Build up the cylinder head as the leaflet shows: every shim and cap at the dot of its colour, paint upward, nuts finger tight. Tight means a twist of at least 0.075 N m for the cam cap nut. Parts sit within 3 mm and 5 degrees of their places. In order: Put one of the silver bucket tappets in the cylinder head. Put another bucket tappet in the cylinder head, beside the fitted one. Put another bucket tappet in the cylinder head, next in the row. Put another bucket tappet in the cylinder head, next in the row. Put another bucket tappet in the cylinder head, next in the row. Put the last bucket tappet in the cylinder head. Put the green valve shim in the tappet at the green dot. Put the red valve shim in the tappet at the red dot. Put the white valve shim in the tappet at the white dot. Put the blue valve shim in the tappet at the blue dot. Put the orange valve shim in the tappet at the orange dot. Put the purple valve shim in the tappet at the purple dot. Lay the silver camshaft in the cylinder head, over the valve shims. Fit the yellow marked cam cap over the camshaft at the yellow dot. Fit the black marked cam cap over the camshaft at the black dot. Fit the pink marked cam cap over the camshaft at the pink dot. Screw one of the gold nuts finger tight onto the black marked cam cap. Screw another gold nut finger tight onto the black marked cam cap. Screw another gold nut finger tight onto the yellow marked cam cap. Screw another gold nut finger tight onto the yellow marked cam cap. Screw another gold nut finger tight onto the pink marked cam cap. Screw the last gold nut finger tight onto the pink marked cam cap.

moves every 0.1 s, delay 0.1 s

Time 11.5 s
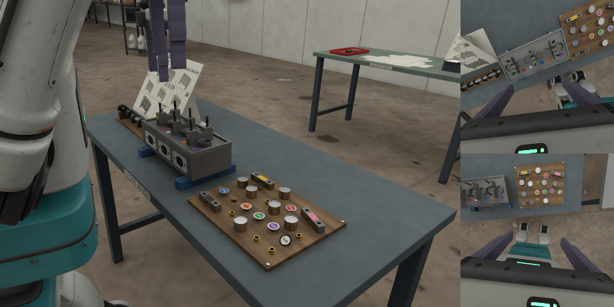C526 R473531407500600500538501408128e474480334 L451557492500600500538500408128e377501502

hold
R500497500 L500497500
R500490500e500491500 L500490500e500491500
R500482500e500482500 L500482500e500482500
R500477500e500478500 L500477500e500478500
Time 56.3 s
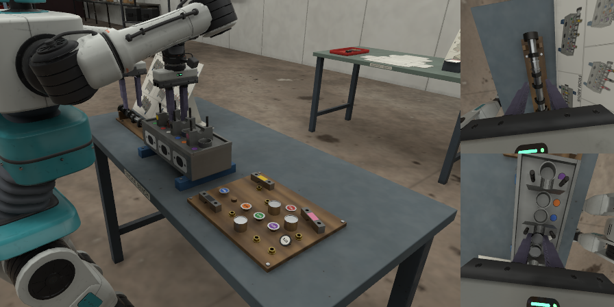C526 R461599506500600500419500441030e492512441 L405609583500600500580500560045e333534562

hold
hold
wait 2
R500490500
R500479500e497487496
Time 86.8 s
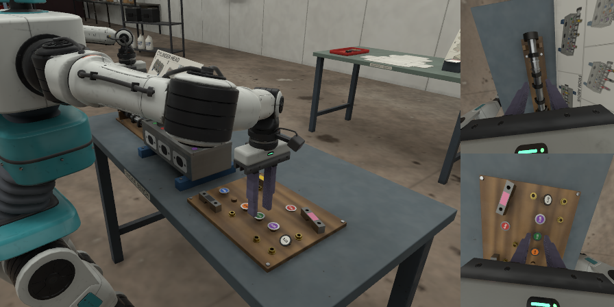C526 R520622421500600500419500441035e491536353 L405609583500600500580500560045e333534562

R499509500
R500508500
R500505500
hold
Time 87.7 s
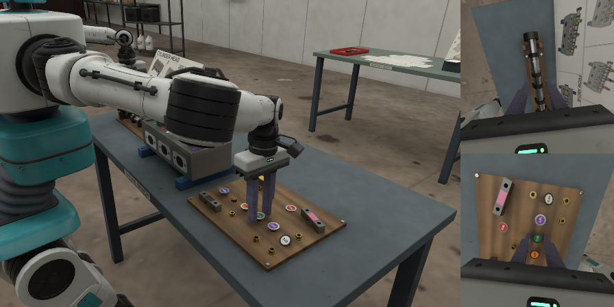C526 R520625421500600500419500441035e492536354 L405609583500600500580500560045e333534562

hold
hold
hold
hold
R500490501
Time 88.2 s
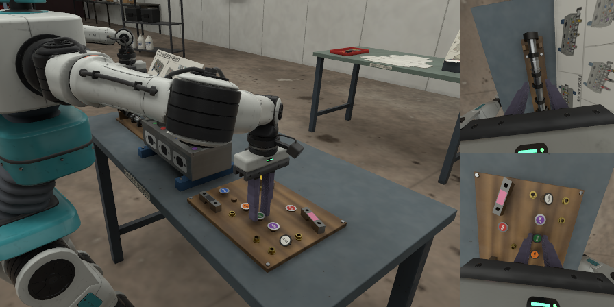C526 R520625421500600500419500441026e492536354 L405609583500600500580500560045e333534562

R498480503
R491472512
R484467523
R479468532
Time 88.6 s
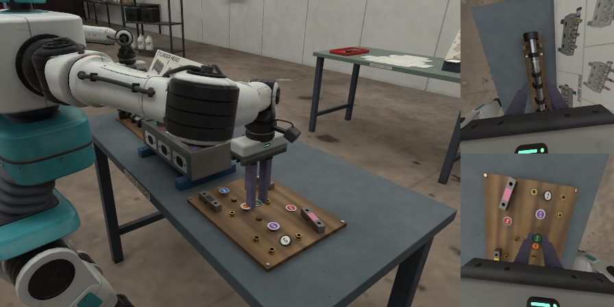C526 R516614426501600500419501441026e493535355 L405609582500600500580500560045e333534562

R475471537e516487526 Le500500501
R473473539e517484531
R472473539e516484533
R473473539
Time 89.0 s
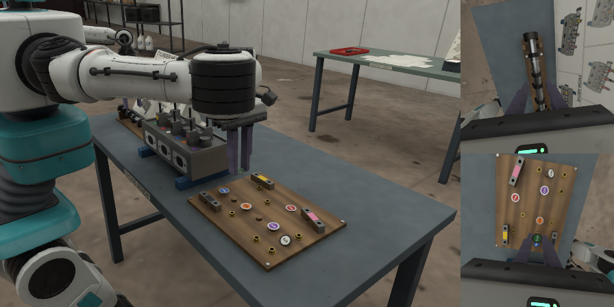C526 R504601443501600500419500441026e500529368 L405610583500600500580500560045e333535562

R473473539
R473473539
R473473539
R473474540e504479545
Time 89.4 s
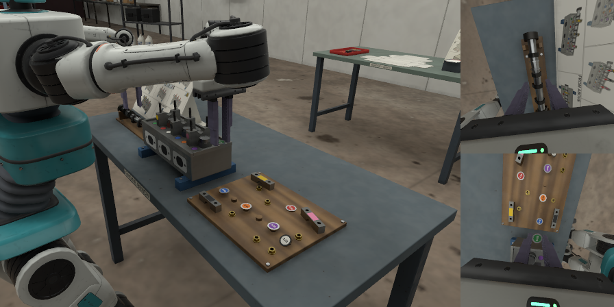C526 R492589460500600500419500441026e505522386 L405609583500600500580500560045e333535562

R472476541e501479545
R471480542e498483547
R471485543e494484549
R470490545
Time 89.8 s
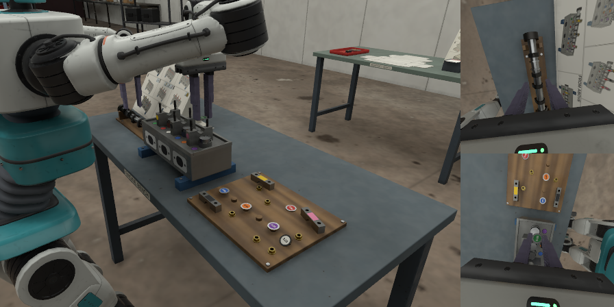C526 R480580478500600499419500441026e504513408 L405609583500600500580500560045e333535562

R469494545
R469498545
R469499545
R469500545
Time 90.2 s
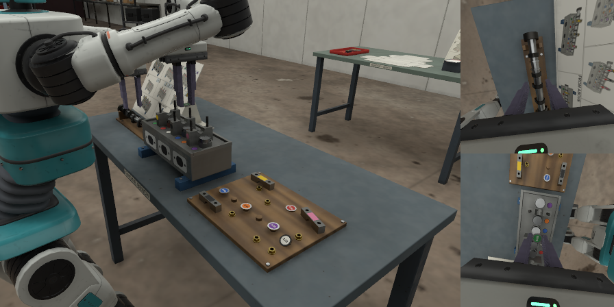C526 R466579498500600499419499441026e497511430 L405609583500600500580500560045e333535562

R469501546
R469501546
R471501544
R476505537
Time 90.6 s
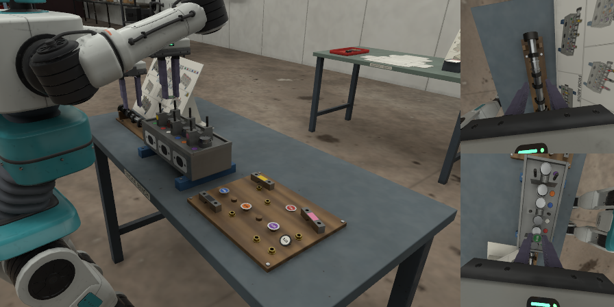C526 R453579516500600499419499441026e487511446 L405609583500600500580500560045e333535562

R482513528
R491525515e490510513
R498535505
R501532500
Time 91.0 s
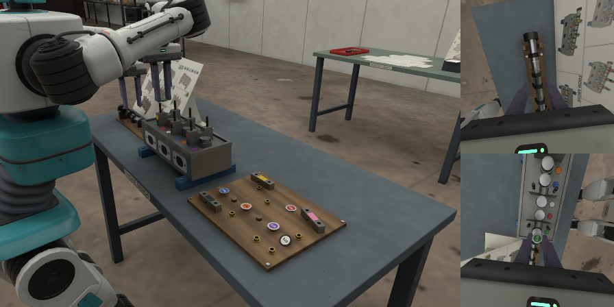C526 R447587526500600499419500441026e478515458 L405609583500600500580500560045e333535562

R501523499
R501511500
hold
R500500500
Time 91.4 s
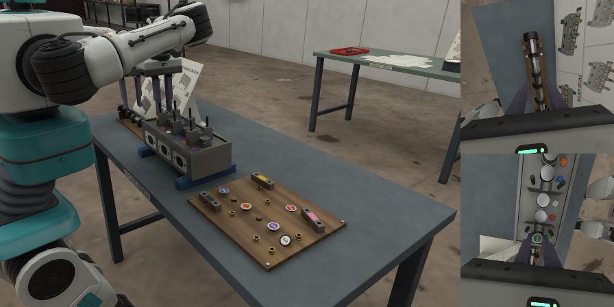C526 R447595526500600500419500441026e479520458 L405609583500600500580500560045e332535562

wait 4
R500503500
R500506500
R500505500
hold
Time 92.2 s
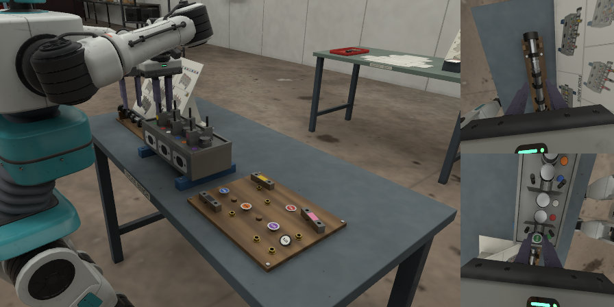C526 R447597526500600500419500441026e479520458 L405609583500600500580500560045e332535562

hold
R500501500500500500510
R500501500500500500508
hold
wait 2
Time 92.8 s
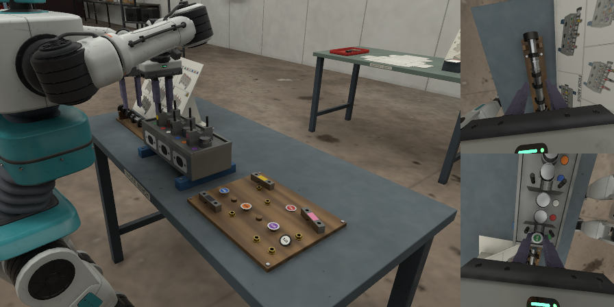C526 R447597526500600500419500441034e479520458 L405609583500600500580500560045e332535562

hold
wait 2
R500490500
R500479500
R501466500
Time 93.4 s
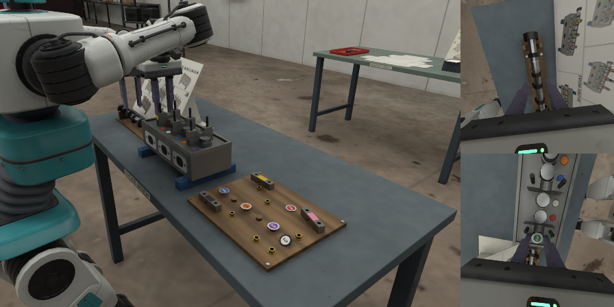C526 R447595526500600500419500441034e479520458 L405609583500600500580500560045e332535562

R503458497
R514465486
R527478473
R535489465
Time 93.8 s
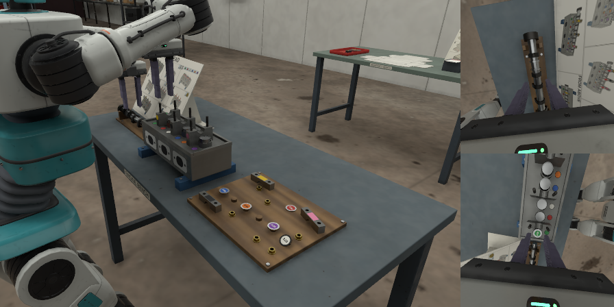C526 R451579522500600500419500441034e484511451 L405609583500600500580500560045e332535562

R538497462
R539501461e527498458
R539501460
R539500460
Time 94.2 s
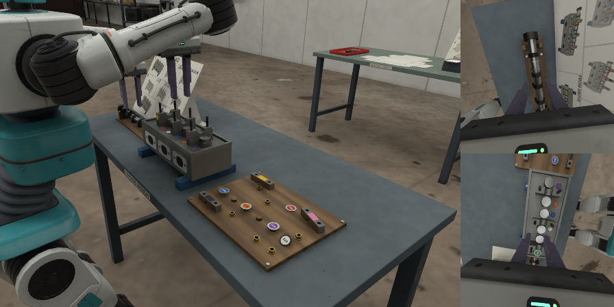C526 R468577505500600501419501441034e496511431 L405609583500600500580500560045e332535562

R539501461
R539503461
R539506461
R538510462
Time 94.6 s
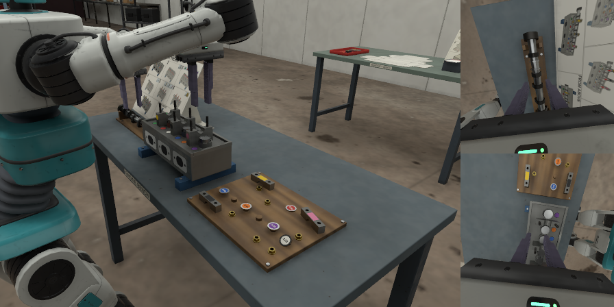C526 R483578490500600501419500441034e502513416 L405609583500600500580500560045e332535562

R537514463e506510460
R537519463e503510462
R536522464
R535524465
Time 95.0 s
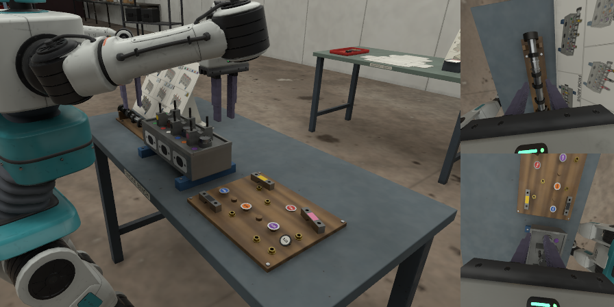C526 R502585471500600501419500441034e505520393 L405610583500600500580500560045e332535562

R535524465
R535525465
R535525466
R535524465
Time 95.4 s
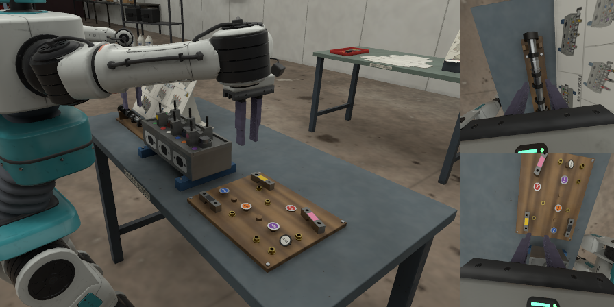C526 R517596455500600500419500441034e504527380 L405609582500600500580500560045e332535562

R535524465
R534525465
R534526466e495506486
R529530471
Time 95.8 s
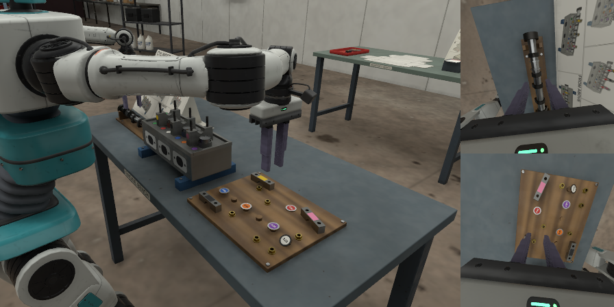C526 R532607440499600500419500441034e501531371 L405609582500600500580500560045e332535562

R523532478
R513529487
R506521495
R502511499
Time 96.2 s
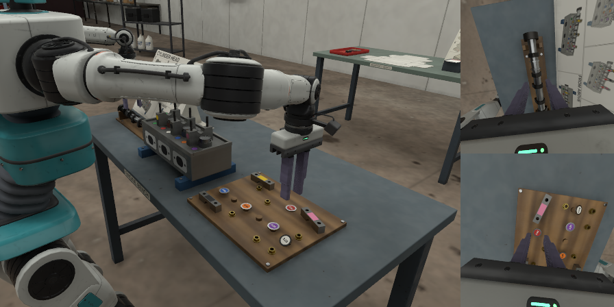C526 R541620432500600500419500441034e501534371 L405609582500600500580500560045e332535562

hold
hold
hold
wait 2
R499506500
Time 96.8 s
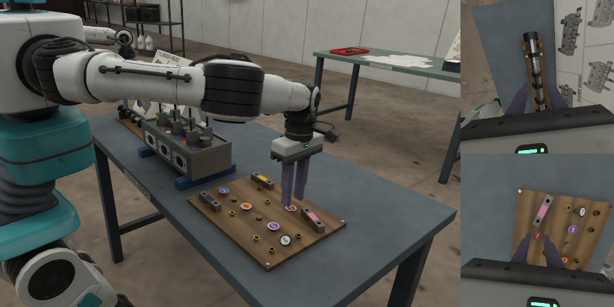C526 R541622432500600500419500441034e501535371 L405609583500600500580500560045e332535562

R499511500
R500513500
R500512500
R499507501
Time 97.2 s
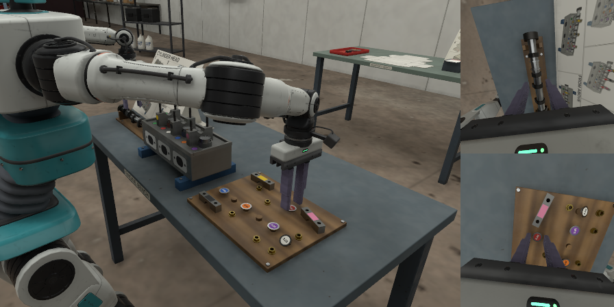C526 R541626431500600500419500441034e502536371 L405609583500600500580500560045e332535562

hold
R500500500
R500500500500500500466
hold
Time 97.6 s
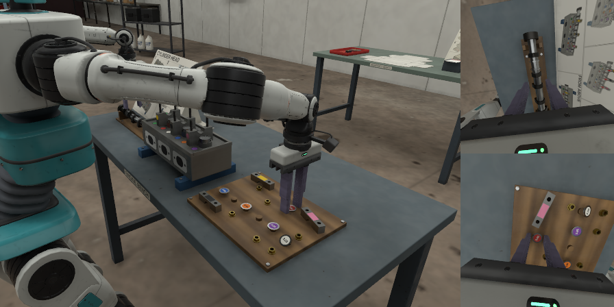C526 R541627432500600500419500441034e502536372 L405609583500600500580500560045e332535562

R500500500
hold
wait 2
R500491500
R499480501
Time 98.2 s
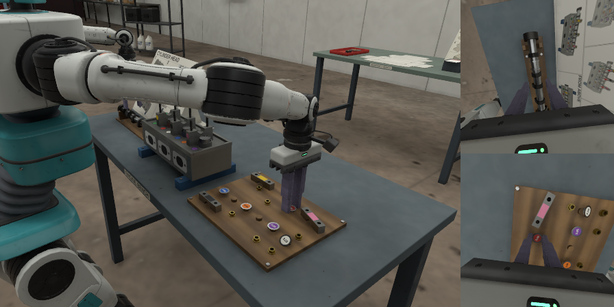C526 R541627432500600500419500441026e502536372 L405609583500600500580500560045e332535562

R495468505
R489461511
R479463520e501488504
R471469528e504489511
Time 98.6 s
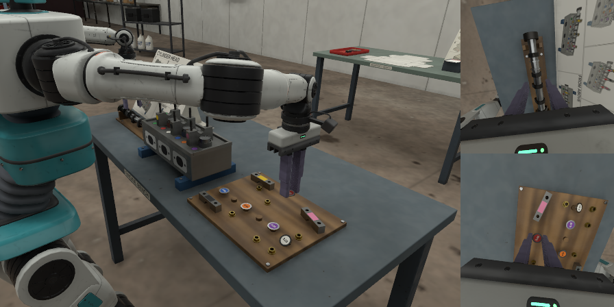C526 R537613435501600501419501441026e501532371 L405609582500600500580500560045e332535562

R467471531e505488515
R467472532
R467472532
R467472532
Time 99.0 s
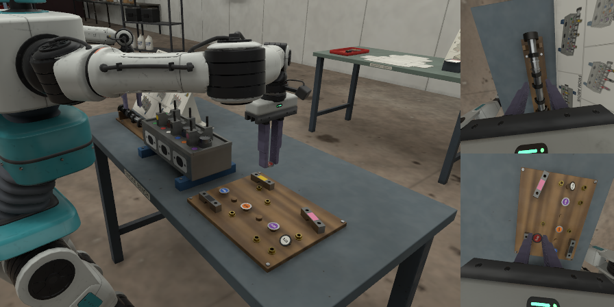C526 R523600449501600500419501441026e503527378 L405609583500600500580500560045e333535562

R467472531
R467472531
R466475533
R465478534e501483534
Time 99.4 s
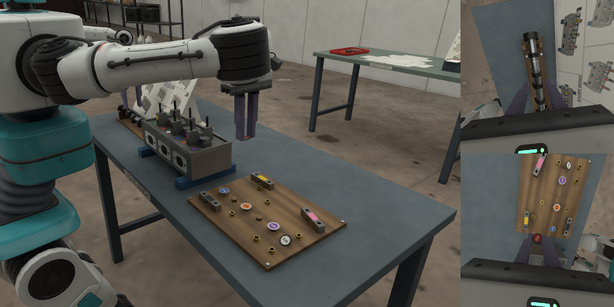C526 R510589461500600500419500441026e505523386 L405609583500600500580500560045e333535562

R464483535e499482537
R463488536
R462494537
R462498537
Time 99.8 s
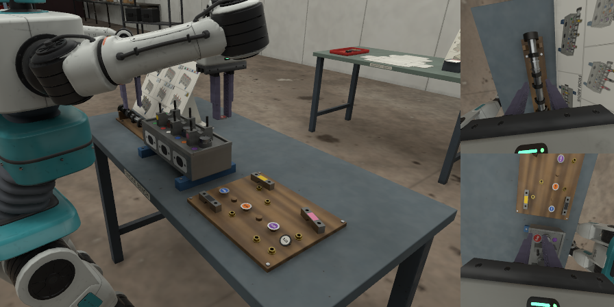C526 R492581479500600500419500441026e504515407 L405609583500600500580500560045e333535562

R462499538
R461500538
R461500538
R462500537e481494543
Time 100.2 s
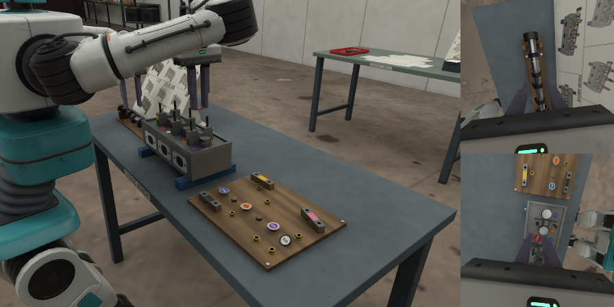C526 R475580495500600499419500441026e499513427 L405609583500600500580500560045e333535562

R462504536e478496543
R464509535e478501539
R472522527
R482533518
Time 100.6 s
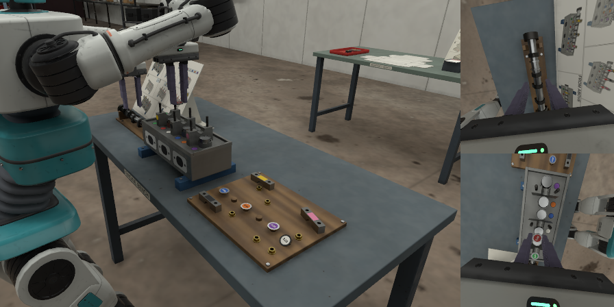C526 R459583511500600499419500441026e490514444 L405609583500600500580500560045e333535562

R492531509
R498522502
R500511500
hold
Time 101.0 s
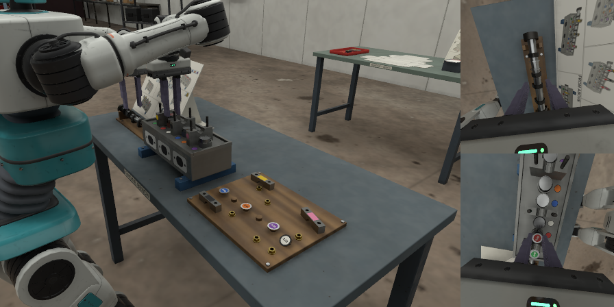C526 R455595514500600500419500441026e489519447 L405609582500600500580500559045e332535562

hold
hold
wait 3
R500503500
R500506500
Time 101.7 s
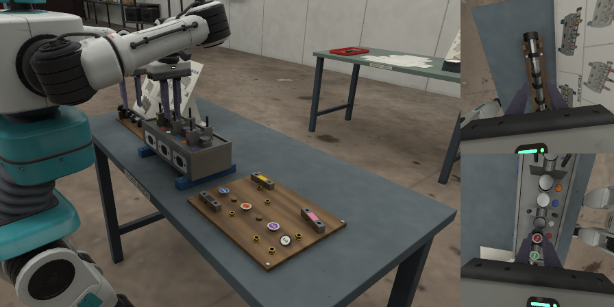C526 R455595514500600500419500441026e489519447 L405609583500600500580500560045e332535562

R500505500
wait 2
R500501500500500500510
R500501500500500500508
hold
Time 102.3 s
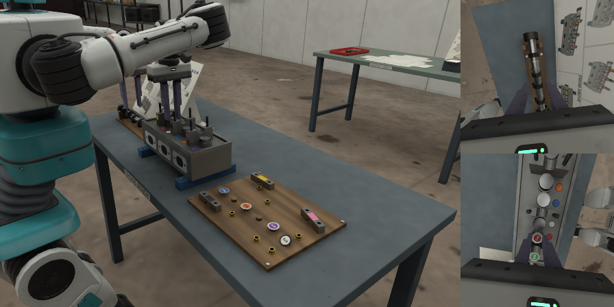C526 R455597514500600500419500441026e489519448 L405609582500600500580500560045e332535562

hold
hold
hold
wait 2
R500490500
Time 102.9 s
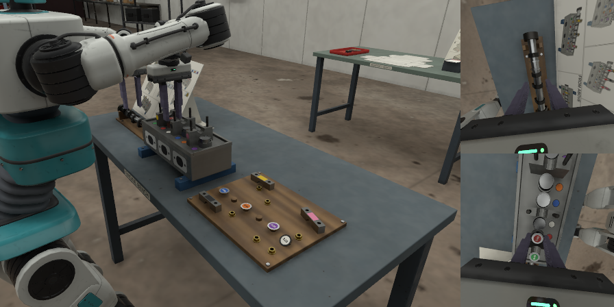C526 R455597514500600500419500441034e489520448 L405609583500600500580500560045e332535562

R500479499
R504468493500502499500
R510463485501505498500
R518472472503508498500
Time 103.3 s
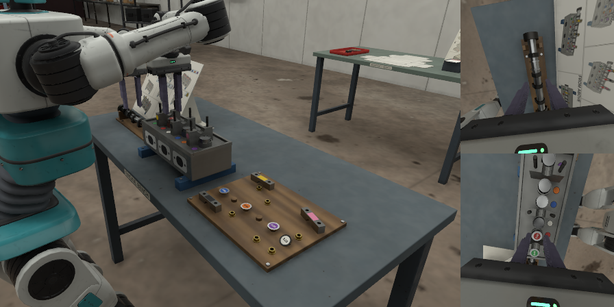C526 R457586512501600501418501443034e490513443 L405609583500600500580500560045e332535562

R525484460504511497500
R529494454504513497500
R530499454504514497500e519495446
R530501454504514497500e515498445
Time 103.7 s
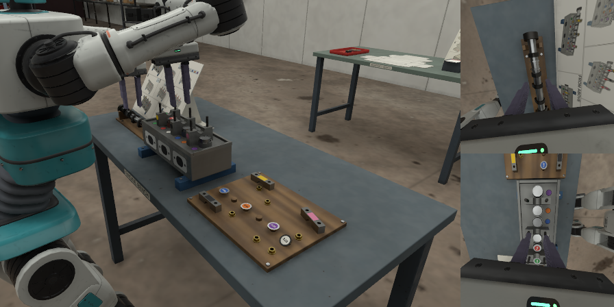C526 R468580495506600507410508458034e500509421 L405609582500600500580500560045e332535562

R529501453504513497500e511503443
R529501453504513498500e507507441
R530502454504513498500
R530505454505514498500
